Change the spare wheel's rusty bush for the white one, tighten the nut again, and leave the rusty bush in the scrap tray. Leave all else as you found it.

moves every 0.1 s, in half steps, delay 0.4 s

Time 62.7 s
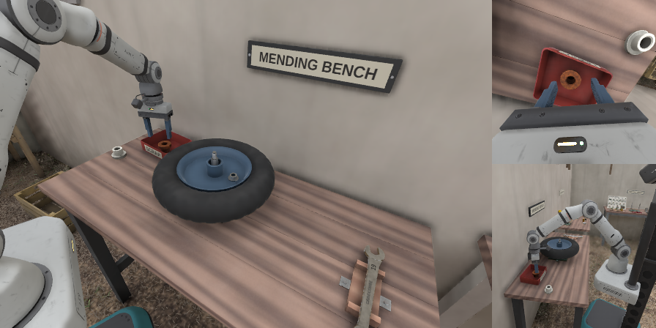C535 R423607446502600493401503513066e406506369

R438498482458446488500
R437498485460446484500
R439498486465446480500
R441496489468448475500
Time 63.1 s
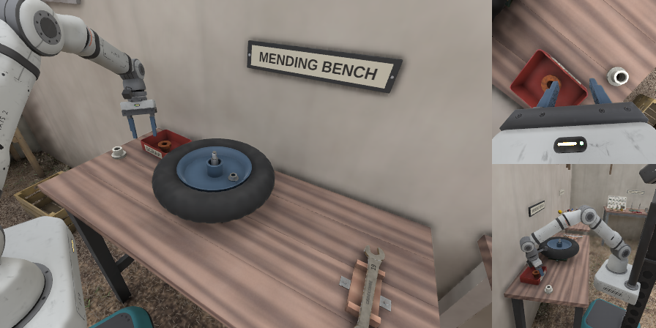C535 R410606442514593467404506474060e398513376

R441496492470448471500
R442496494472446466500
R444494495474446467500
R446494496479452468500
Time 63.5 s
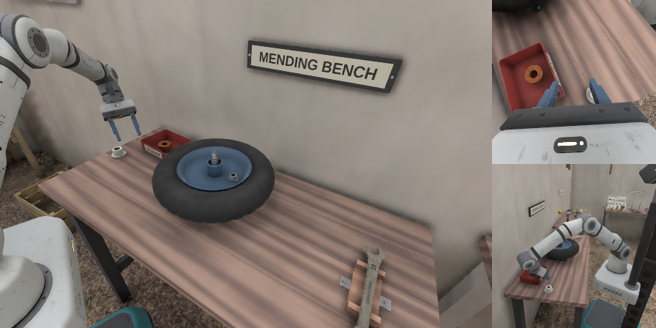C535 R397606439542578454422505437060e384521382

R452496499481456471500
R459496501482464476500
R469500500487472482500
R482514500494484490500
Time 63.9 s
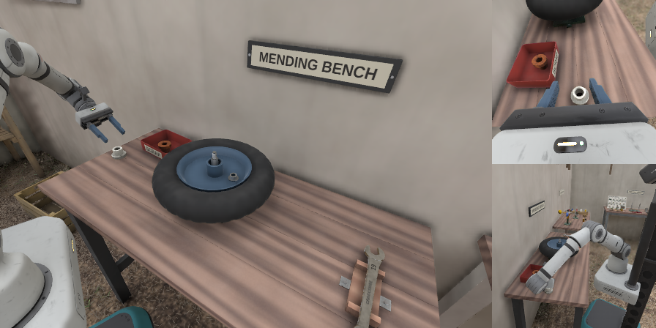C535 R385605438575555463453505412060e367526383

R493524498496494495500
R500518500499498498500
hold
hold
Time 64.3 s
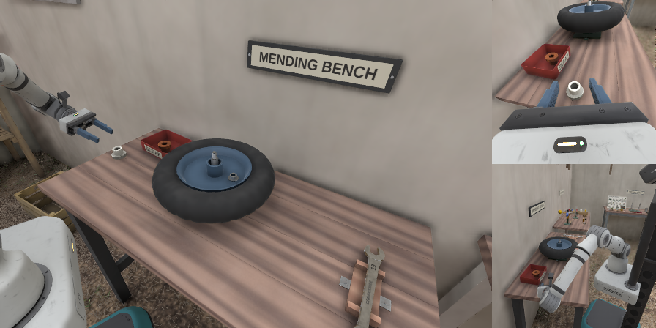C535 R376605438590539479476501403060e356530381

hold
hold
R500500500
hold
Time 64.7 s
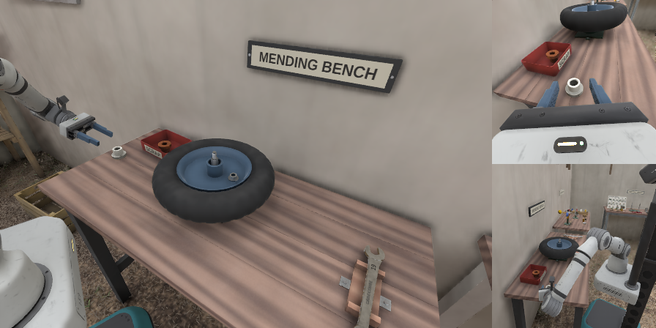C535 R376607438591537480478500402060e355532381

hold
R512512498
R525524495
R532530494
R532530494
R530528495
R525524495
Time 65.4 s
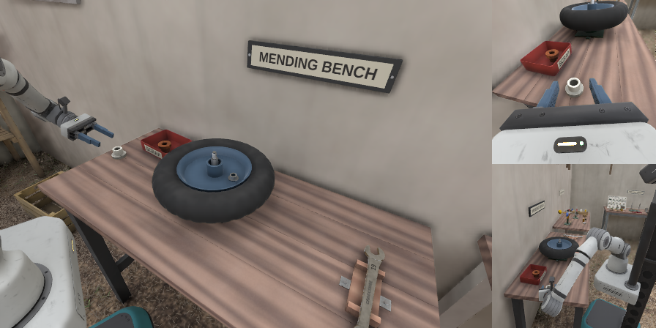C535 R378609438590537480478500402060e355532381

R522520495
R517516496
hold
R502502499
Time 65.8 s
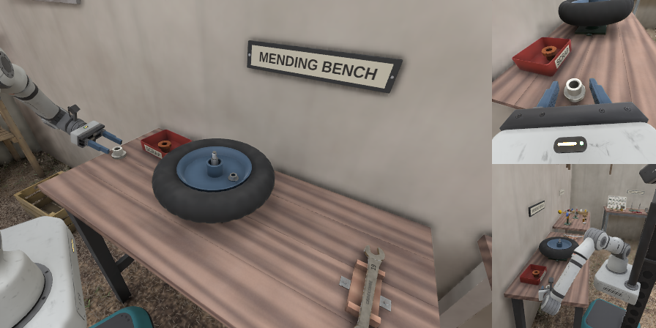C535 R384615437590537480478500402060e358533383

hold
R500500500498500501460
R500500500498500501460
R500500500500500500460
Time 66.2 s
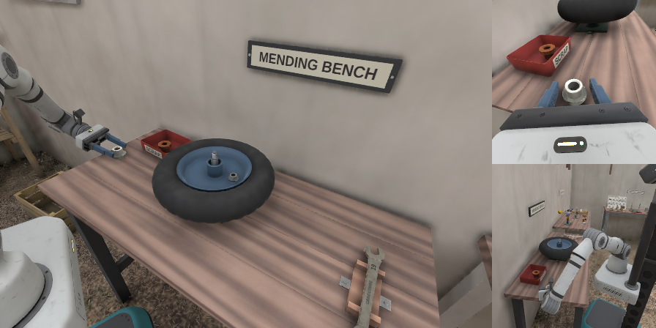C535 R387618436591537480478500402060e359534384

R500500500500500500460
R500500500500500500460
hold
hold
hold
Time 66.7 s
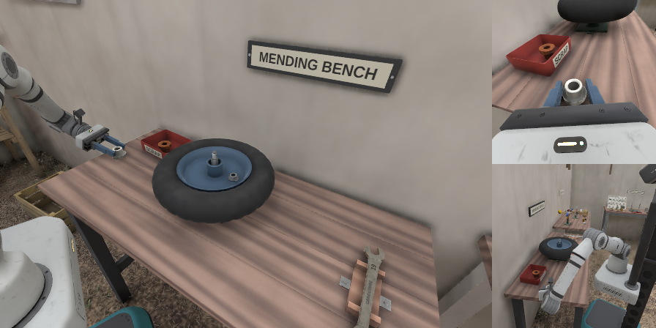C535 R387618436590538479478500402040e359534384

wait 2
R500476497500500503500
R499456496502500509500
R499462490506498526500
R497486484509494545500
R498498479511492559500
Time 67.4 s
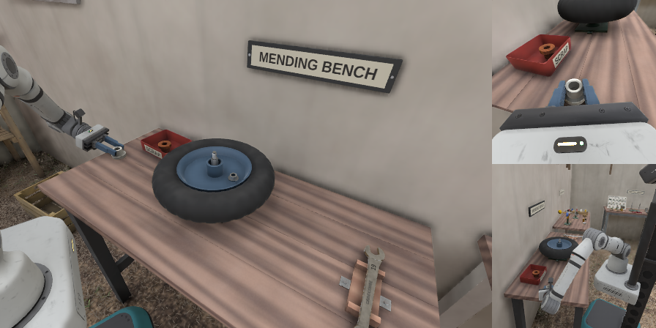C535 R387618436590538479478500402032e359534384

R495500475512492563500
R492500475511492566500
R491500477510492568500
R489500475508492569500
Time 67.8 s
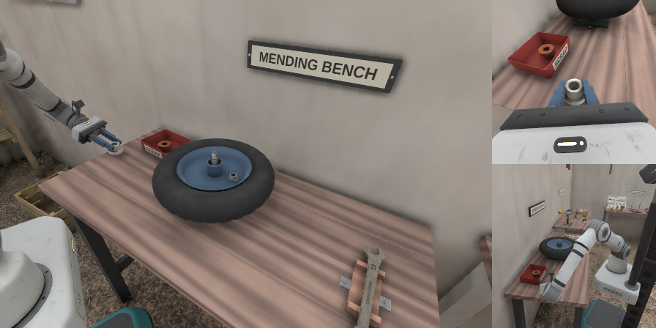C535 R387612434583554483480499402032e363521378

R489502475508492569500
R489504475507492567500
R489504475506492569500
R489506475503492568500
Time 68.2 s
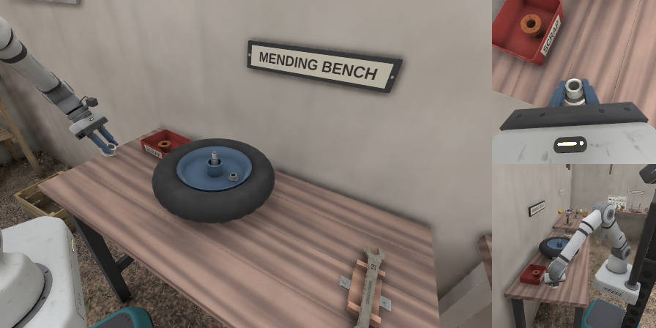C535 R385613429549587493487499401032e375502364

R491508474503492568500
R491510474503492566500
R491510474502492564500
R489508478501494557500
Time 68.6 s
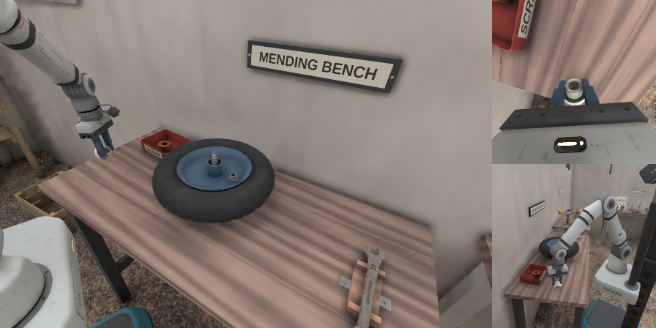C535 R383614423501600499494499400032e388494355

R491508484500494547500
R494516487502496533500
R497526490501498520500
R498530494501498510500
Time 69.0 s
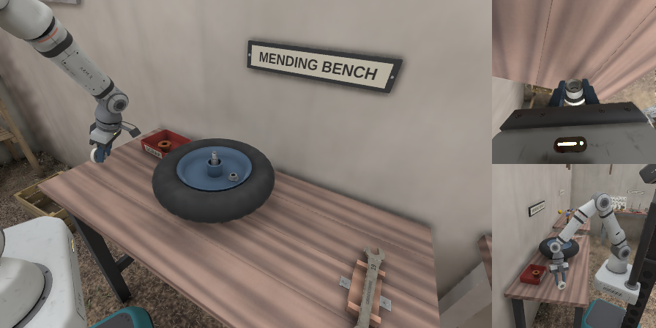C535 R381616418455589499500499400032e399495356

R500526497
R500516500
hold
hold
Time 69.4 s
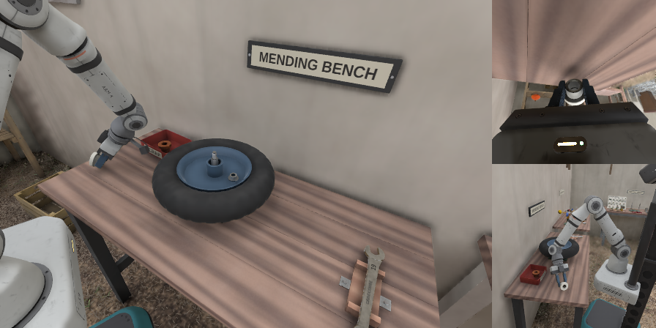C535 R380619415434575498503500400032e407500362

R500500500500500500500
hold
hold
hold
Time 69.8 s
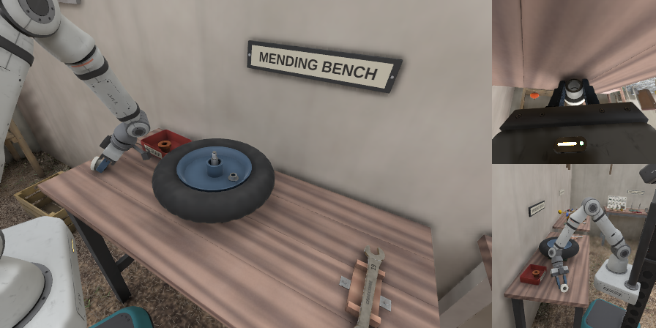C535 R380622415432574498504500400032e408503365

R500500500500500500532
hold
hold
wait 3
R500492500
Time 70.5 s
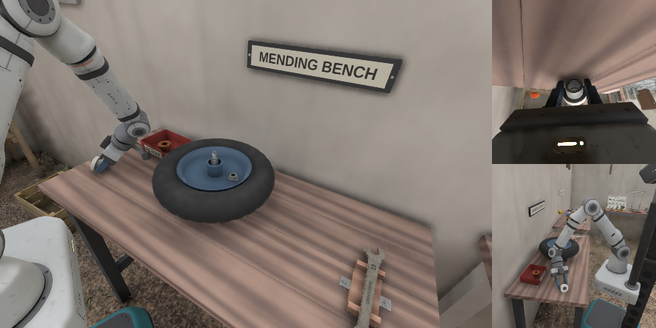C535 R380623415432573498504501400044e408503365

R500472500499500498500
R497458500499500490500
R494462500501500476500
R490474498500500460504
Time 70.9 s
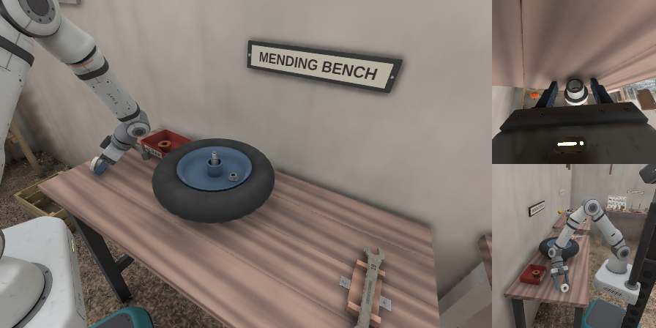C535 R380623415432573498504501400064e408503365

R490490498500500445500
R490498501501500436503
R490498501503500435500
R490496501503500435500
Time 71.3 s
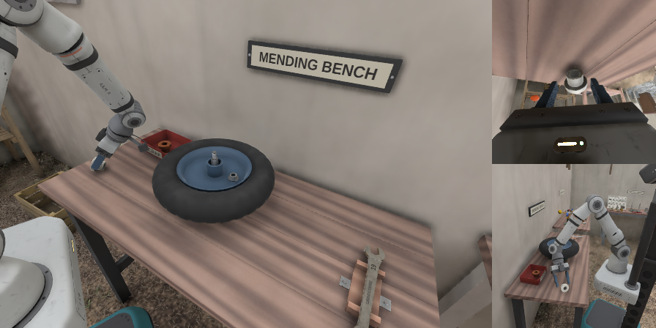C535 R380616415438579498504500400064e404497359

R489496499501498433500
R490494501501498433503
R493492501501500433500
R494490500503502432500
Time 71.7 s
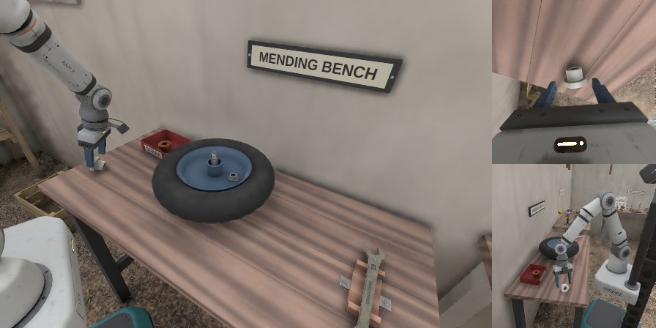C535 R378615414477597499504499400070e392491350

R493488501503500432500
R490486501503500432500
R488484502504500434500
R487484500503500435500
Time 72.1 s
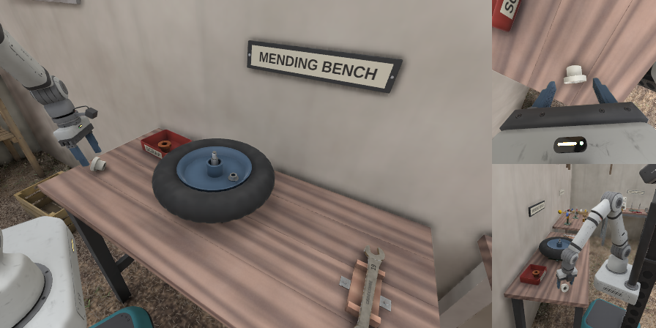C535 R375613414525597500504499400073e378492350

R489484499502500441500
R489486499500500448500
R492488499501500457500
R493498498500500469500
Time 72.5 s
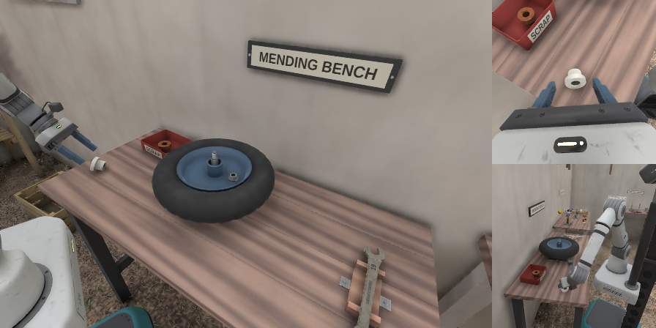C535 R373610414568573502504500400073e363500356

R497514497500500482500
R500522500
hold
hold
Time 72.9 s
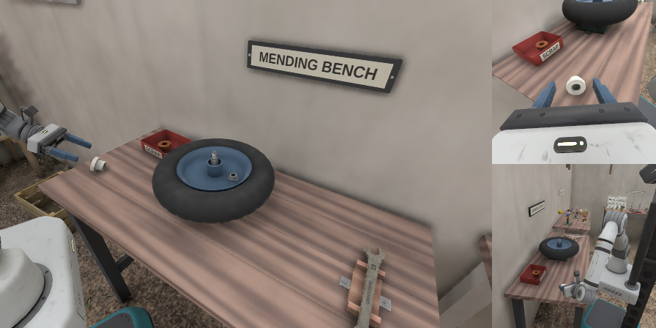C535 R370607414590542503504500400073e351511363

hold
hold
hold
R513514497500498500500
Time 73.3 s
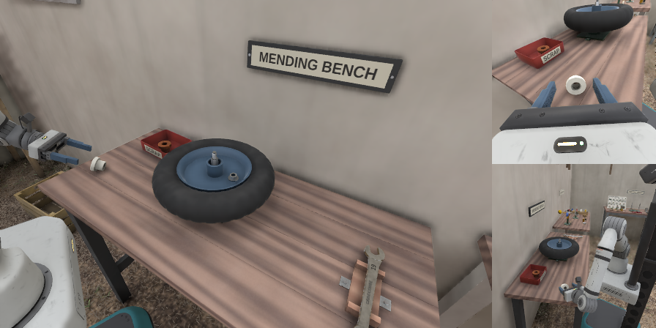C535 R370610414594535504504500400073e347516365

R527528495500496500500
R533534496500496500500
R530532498
R523528499500498500500
R518520500
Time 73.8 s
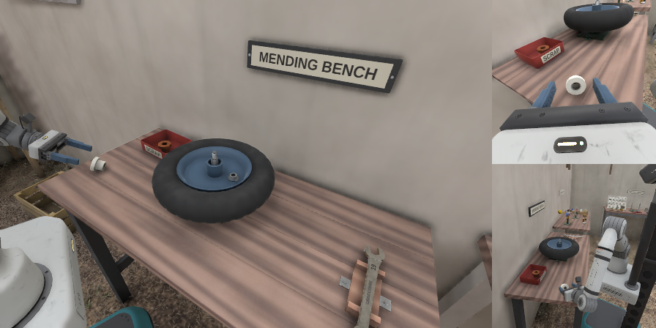C535 R371611414594535504504500400073e347516366

R510510499
hold
R500500500
R500500500500500500460
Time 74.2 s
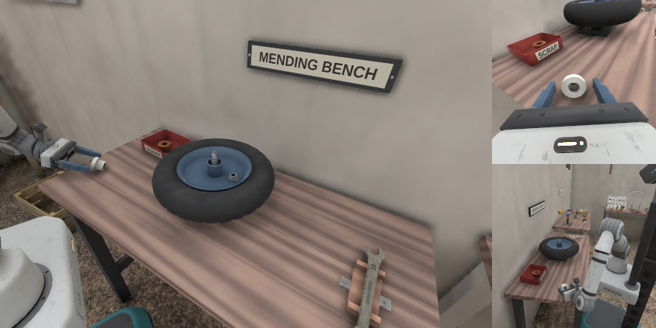C535 R377618414594535506506500400073e349519369

R500500500500500500460
R500500500500500500460
R500500500500500500460
R500500500500500500460
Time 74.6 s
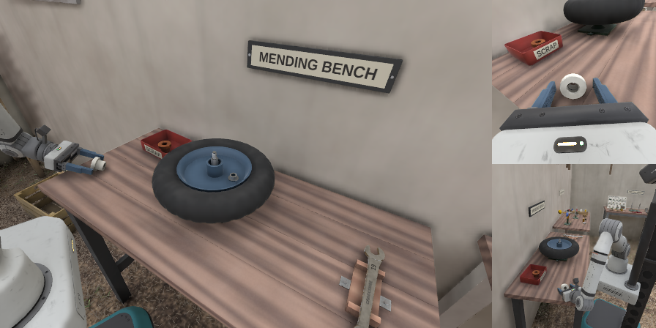C535 R378619414594535506507500400073e349519369

R500500500500500500490
R500500500500500500490
R500500500500500500490
hold
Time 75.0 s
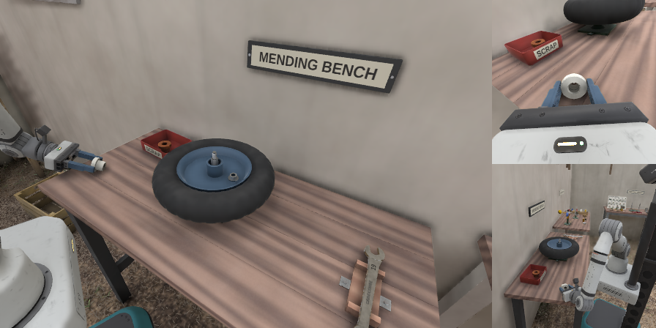C535 R378619414594535506507500400048e349519369

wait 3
R500476500
R503452500
R515428496500502506500
R529416491501504510500
R548406486500508516500
R563402481500510518500
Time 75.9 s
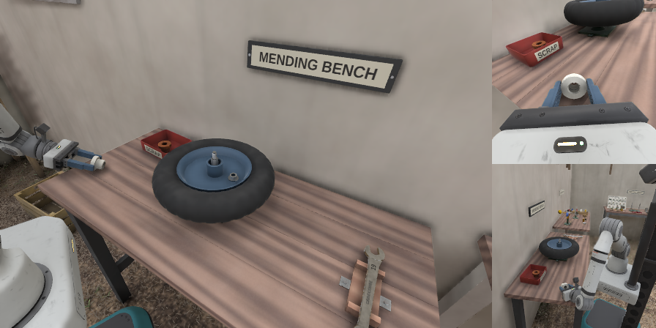C535 R378616414594535506507500400048e349518369

R570402480500510521500
R570404480501510523500
R571408479501510523500
R579414475502512524500
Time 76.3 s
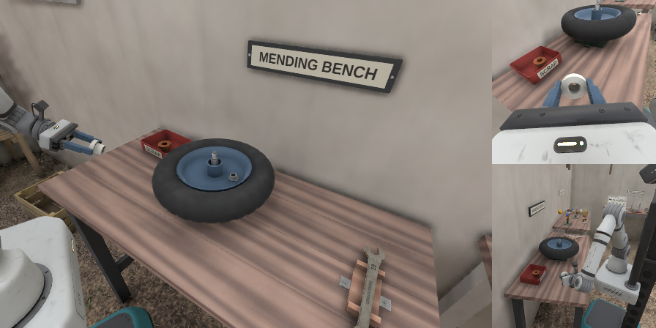C535 R386598411590543503503500400048e359504359

R589426475502514527500
R597440473502514530500
R603460470504514533500
R608476469506516535500
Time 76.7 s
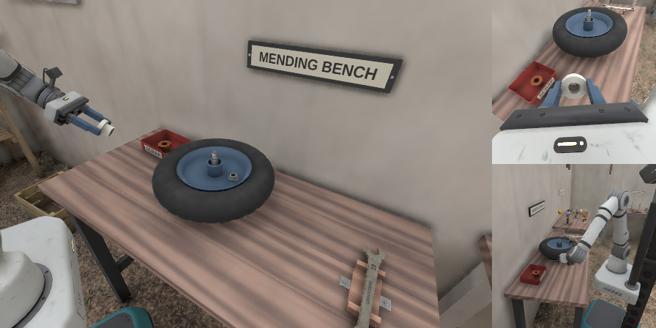C535 R401578407581558497496501400048e376488343

R610490470507518536500
R613498470508518535500
R613504470511516535500
R612508468511516535500
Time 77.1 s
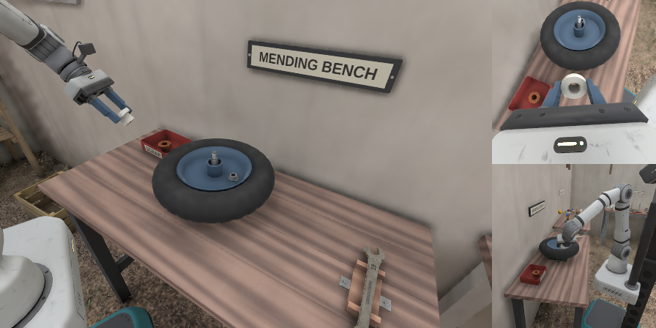C535 R423567401565576490485500401048e389481326

R612510471511516535500
R612510471511516535500
R613510473513516534500
R610510472513516531500
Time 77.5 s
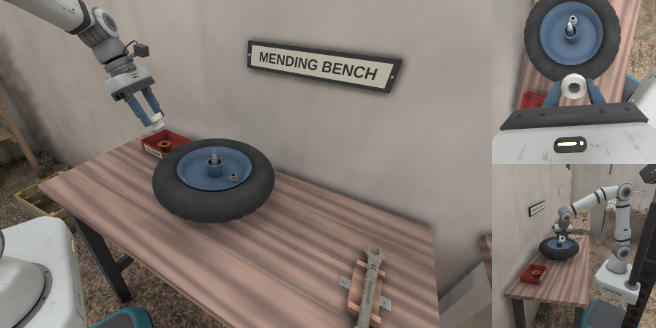C535 R446567394540591489472501404048e397479319

R597512476512514527500
R577516479511512522500
R543524489506508513500
R515528496
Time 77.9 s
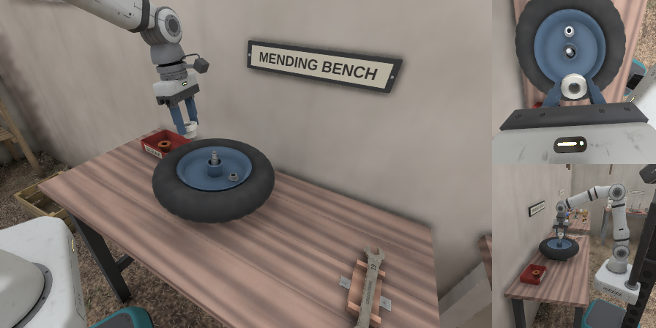C535 R470570388514599494461500408048e407481321

R500518500
hold
hold
hold
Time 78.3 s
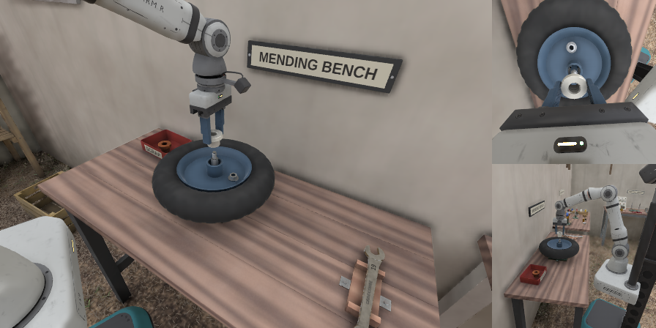C535 R484574385500600500454500411048e419484325

hold
hold
R500516500
R500532500
R500540500
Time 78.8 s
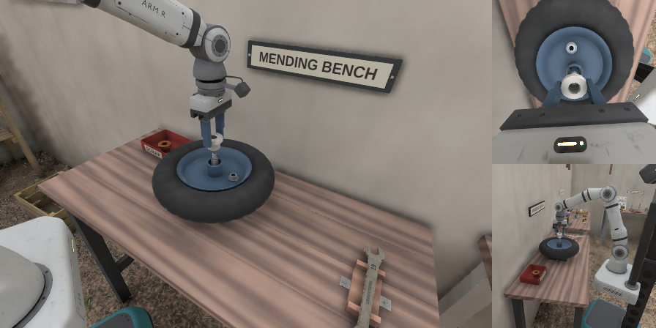C535 R484576385500600500454500411048e420485326

R500536500
R499530498
R499526498
R499526498
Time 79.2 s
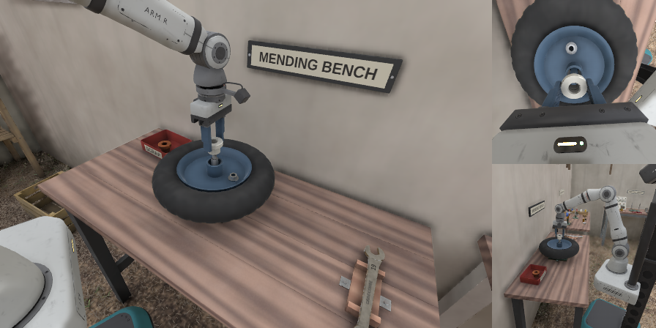C535 R484580385500600500454500411048e421485327

R500528500
R500524500
R500522500
R498524501
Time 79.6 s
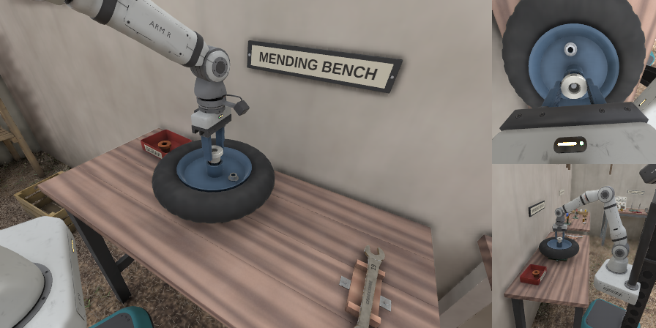C535 R484586385501600500454500411048e422486328

R498526501
R498524501
R498530501
R498532501
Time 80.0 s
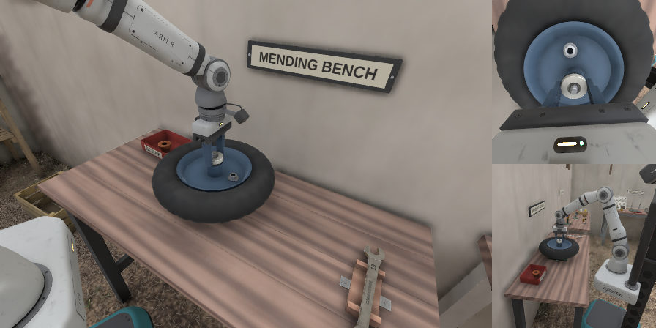C535 R484591385500600500454500411048e424487330

hold
hold
R498538501
R498544501
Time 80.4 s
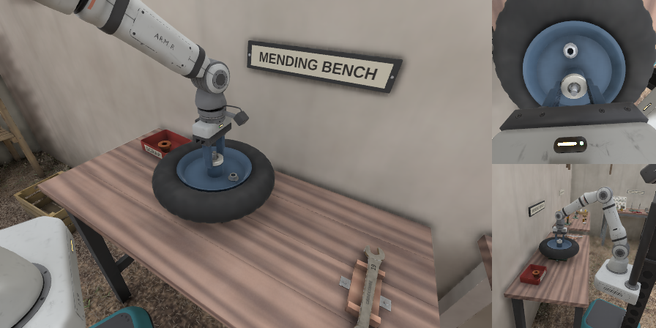C535 R484592385501600500454500411048e425488331

hold
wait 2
R497532500
R497522500
R497510500
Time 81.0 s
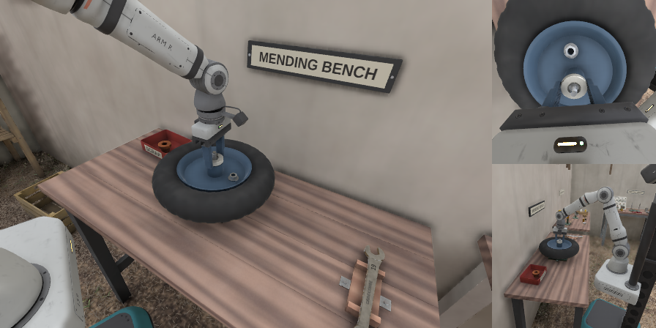C535 R484592385502600502455503411048e424488330

R497500500495500504515
R497498500
hold
hold
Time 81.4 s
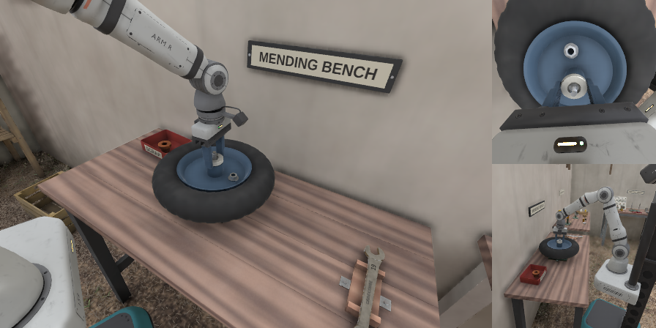C535 R484592385502600502455503411047e424487330

R500496500
R500476500
R504452499500500500495
R513426494
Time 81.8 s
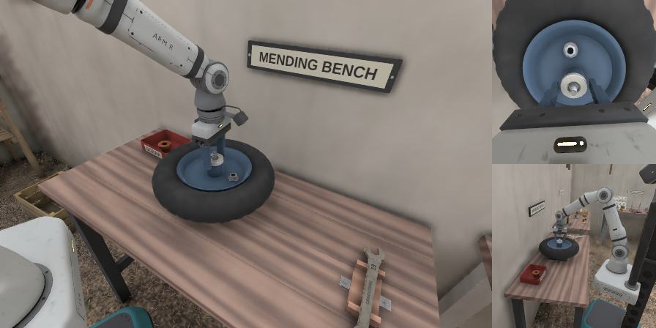C535 R484592385501600500455501411062e424487330

R524418488500500500483
R544450478500498503500
R559496471500496503492
R555544475
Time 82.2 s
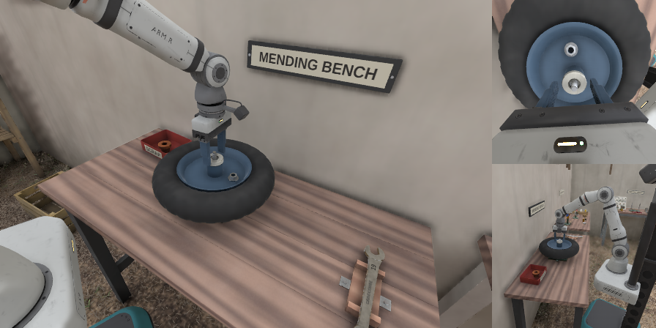C535 R484587385501600500455500411062e423487329

R535568483
R516564491
R507546496
R502522499
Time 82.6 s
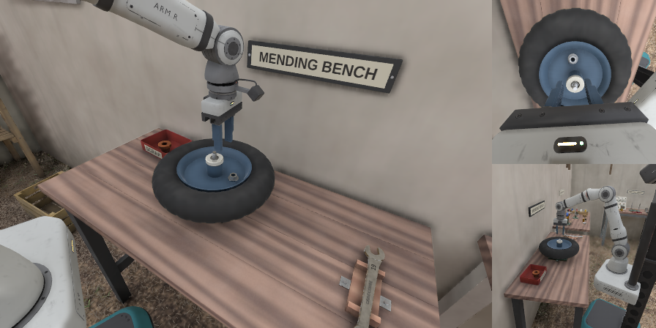C535 R492577381500600500456500410040e425487326

hold
hold
hold
hold
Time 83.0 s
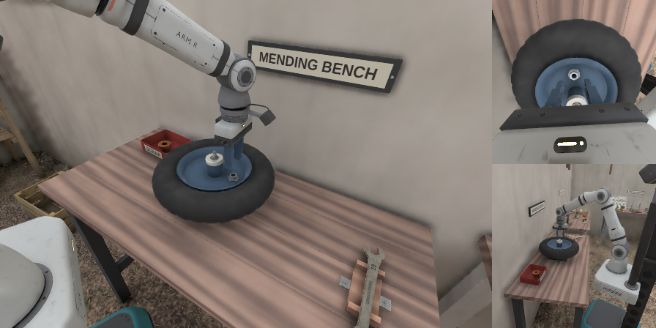C535 R497589379499600500456500410040e431490329

R499514498500500500496
R499530498
R500536500
R500534500
R499530498
